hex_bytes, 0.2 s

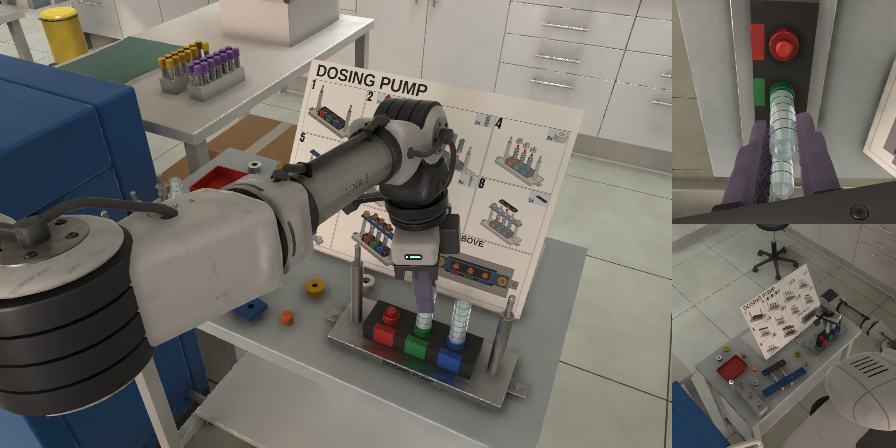R 108 476 475, 16 99 -6, 23 2 97, 19. Base. Camera 579, -1 61 79, 100 1 0

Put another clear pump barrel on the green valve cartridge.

80380180E800800800E6D800800800
